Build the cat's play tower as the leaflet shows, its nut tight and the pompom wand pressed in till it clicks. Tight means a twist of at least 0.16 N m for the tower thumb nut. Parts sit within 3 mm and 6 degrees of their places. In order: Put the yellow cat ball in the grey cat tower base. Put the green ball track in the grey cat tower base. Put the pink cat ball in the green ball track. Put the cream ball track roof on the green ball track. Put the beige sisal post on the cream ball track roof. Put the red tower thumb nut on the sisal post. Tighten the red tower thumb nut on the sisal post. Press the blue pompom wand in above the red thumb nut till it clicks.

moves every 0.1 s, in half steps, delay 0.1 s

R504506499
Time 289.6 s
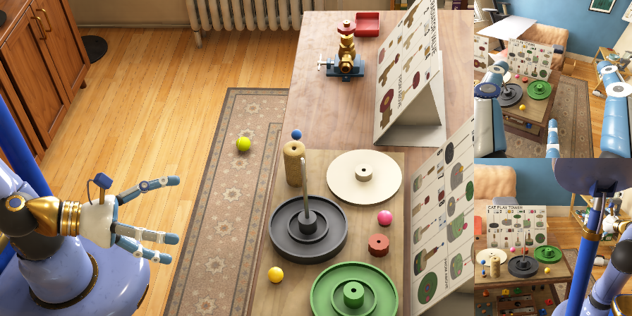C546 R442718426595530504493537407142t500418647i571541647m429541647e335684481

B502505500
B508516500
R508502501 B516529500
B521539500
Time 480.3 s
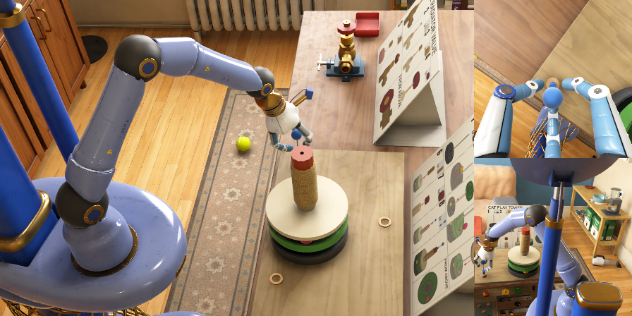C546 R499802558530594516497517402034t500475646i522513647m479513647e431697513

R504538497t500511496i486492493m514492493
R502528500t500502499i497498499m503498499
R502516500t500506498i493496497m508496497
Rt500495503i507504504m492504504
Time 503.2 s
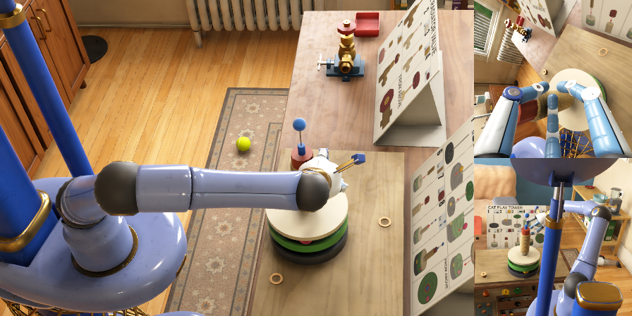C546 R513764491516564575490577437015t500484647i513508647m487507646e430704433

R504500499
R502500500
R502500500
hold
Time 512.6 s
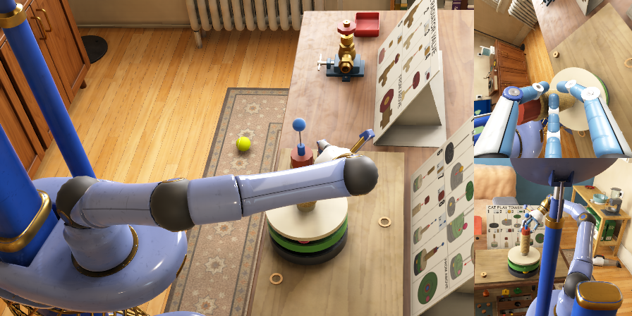C546 R513764497480564574520576439014t500484647i513508647m489508646e450722437

Rm486499503
hold
Rm485499503
R498500500
R496498501
hold
Rm485499504
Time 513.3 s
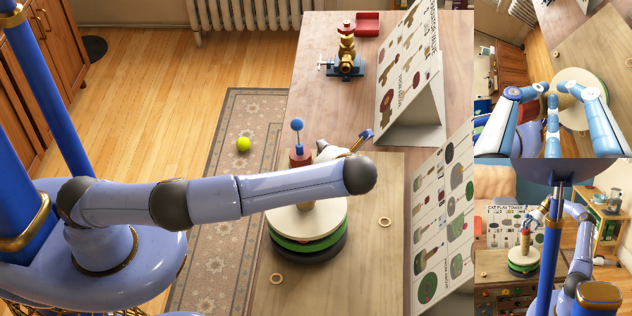C546 R513764497480564574520576439014t500484647i513508647m488507646e449722437

R506502501
R508502501m485500504
R508502501
hold
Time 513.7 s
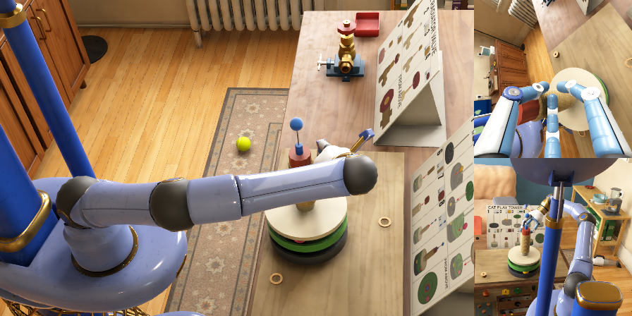C546 R513764497480564574520576439015t500484647i513508647m486507647e450722437

hold
R502502500m487500503
hold
hold
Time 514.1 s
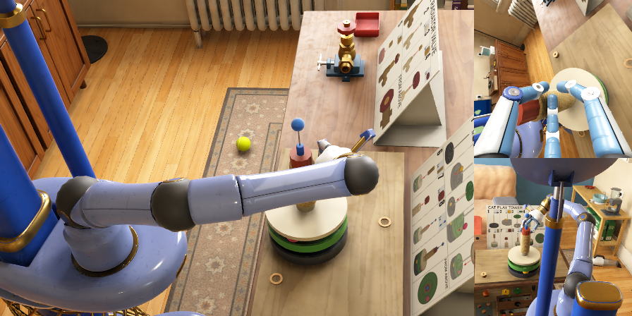C546 R514764497480564574520576439016t500484647i513508647m486507647e450722437

Rm488500503
hold
hold
hold
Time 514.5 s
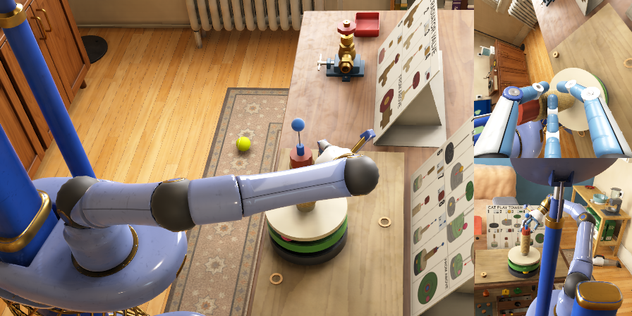C546 R514764497480564574520576439015t500484647i513508647m486507647e450723437

hold
hold
Rm488500502
hold
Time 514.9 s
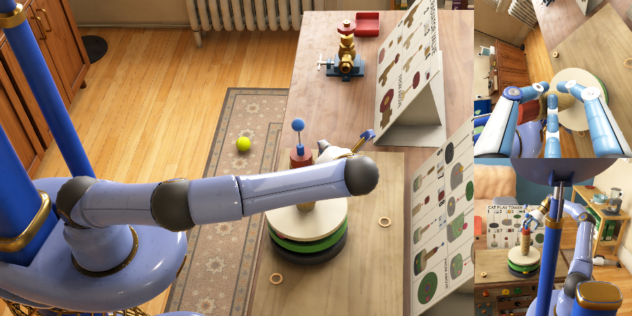C546 R514764497480564574520576439015t500484647i513508647m486507647e450723437

hold
R502500502m488501503
hold
hold
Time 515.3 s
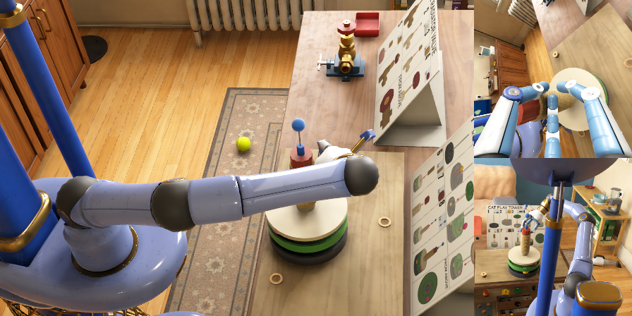C546 R514764497480564574520576439015t500484647i513508647m486507646e450722437

hold
hold
Rm488499504
hold
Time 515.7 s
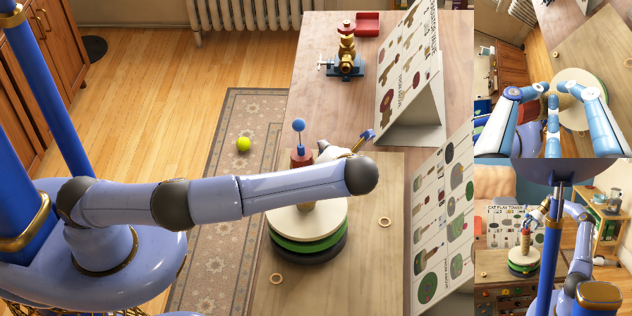C546 R513764497480564574520576439015t500484647i513508647m487508646e450722437

hold
hold
hold
hold
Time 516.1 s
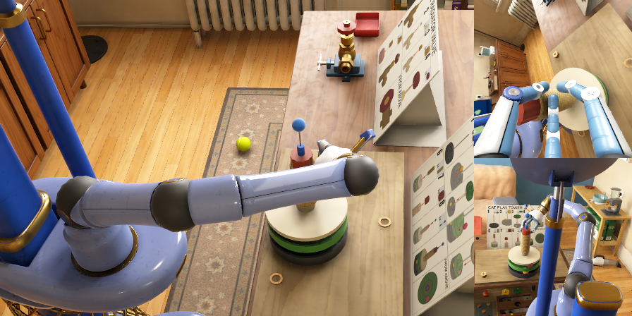C546 R513764497480564574520576439015t500484647i513508647m487508647e450722437

Rm487499503
hold
hold
Rm487498502
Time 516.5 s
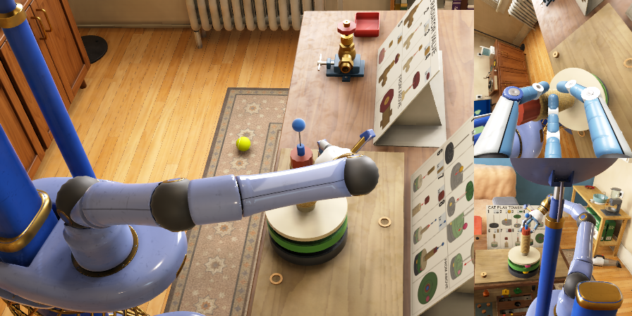C546 R513764497480564574520576439015t500484647i513508647m487508647e450722437

hold
hold
hold
hold
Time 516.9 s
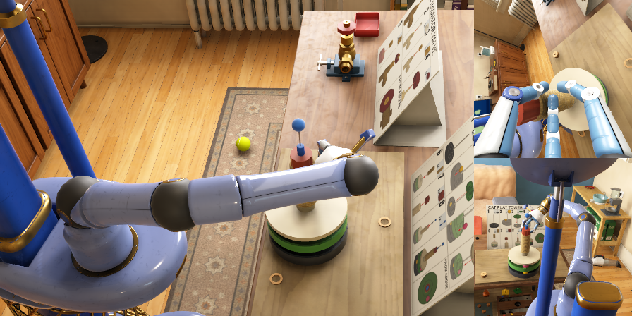C546 R513764497480564574520576439015t500484647i513508647m487508646e450722437

hold
hold
hold
Rm488498503
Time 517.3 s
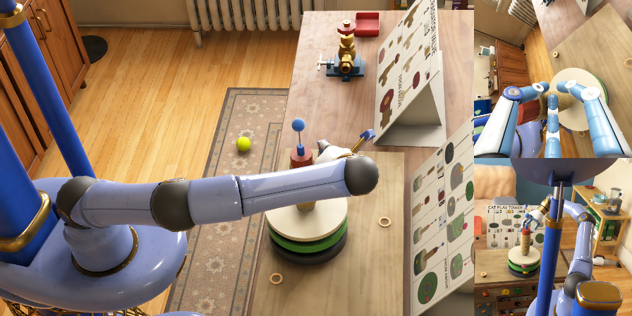C546 R513764497480564574520576439015t500484647i513508647m486508646e450722437

hold
hold
R506500501
R512500498
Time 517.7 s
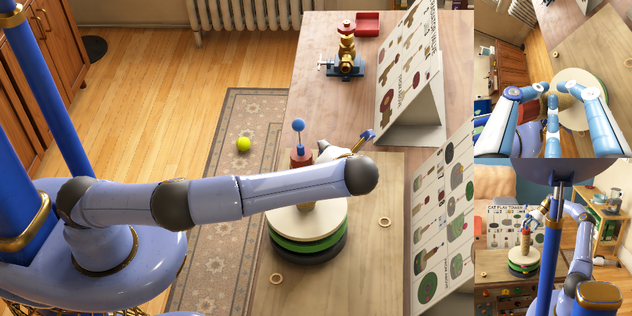C546 R513764497480564574520576439015t500484647i513508647m486508647e450722437

R518500497
R521498493t500497500i502501500m488500502
R524492482501502496500t500492500i507504500m486504500
R524484470502502488500t500487500i512507500m483507498
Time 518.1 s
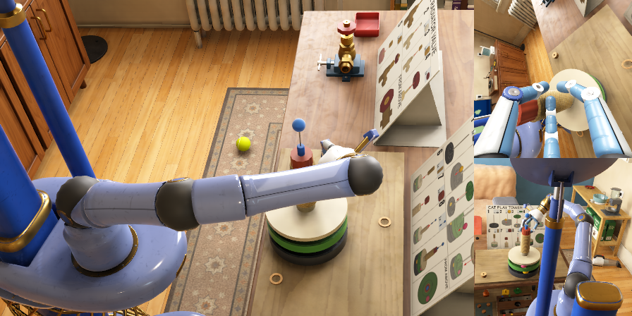C546 R516764496480564574520577439021t500484647i514508647m478507649e452724439

R513476455503504479500t500484500i515509500m491510498
R501476443502504473500t500485500i514508500m497509498
R496492434499504468500t500491500m502506499
R495508430496504464500
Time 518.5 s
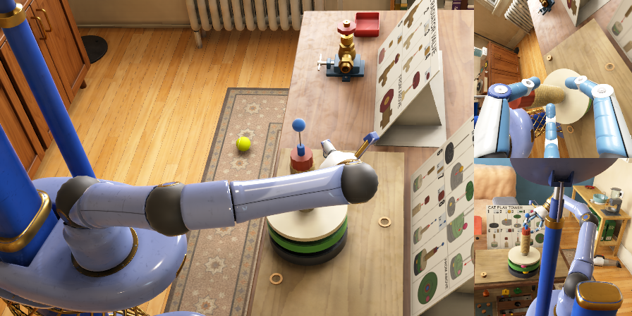C546 R517760488491565575529574439054t500466647i528517647m465516647e446721433

R486506439494502464500
R476494453490498465500
R470484466487496468500
R467480473483496468500
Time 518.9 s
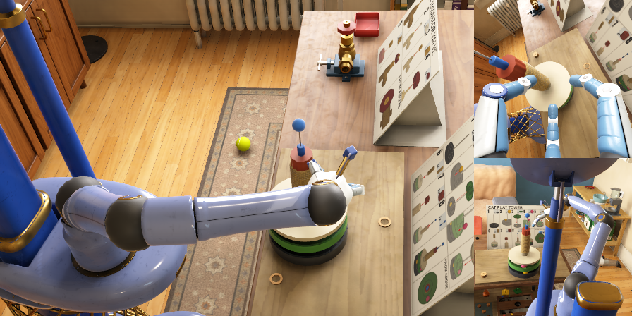C546 R514760475510568572547561436060t500462647i533519647m467519646e431715423

R466480475481494471500
R462484476480492473500
R464490475478492473500
R464496475476492473500
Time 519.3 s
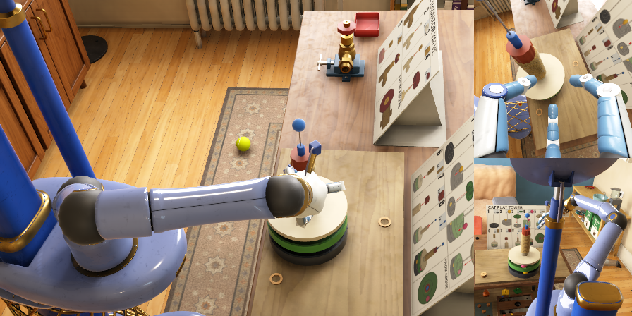C546 R505756470524574563562538431060t500462647i533519647m467519646e414705421

R462502476476490477500
R461508474474488478500
R463514473473488480500
R461522474471488484500
